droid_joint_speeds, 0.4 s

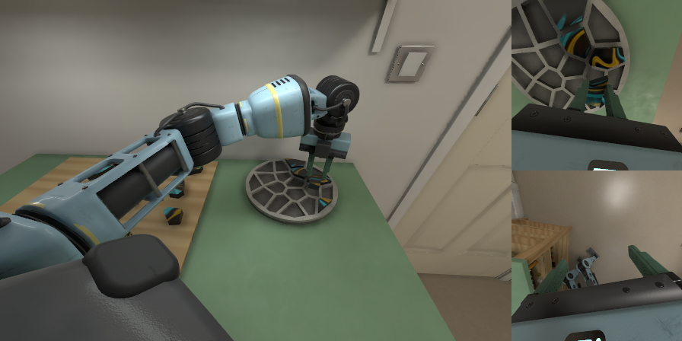R joints 72 115 -30 129 -67 87 -126, 307 -459 142, 0 0 -100, -50 -87 0, 110. L joints 120 26 -77 67 -96 101 58, 639 199 82, -1 -1 -100, 31 -95 0, 29. Torso joints 328. Base. Head 40 38. Camera 206 55 421, 60 51 -61, 64 -77 0

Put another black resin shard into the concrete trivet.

[0.00, 0.00, 0.00, 0.00, 0.00, 0.00, 0.00, 0.00, -0.02, -0.32, -0.05, -0.44, -0.09, -0.11, 0.06, 0.83, 0.000, 0.000, 0.000, 0.000, 0.00, 0.00]
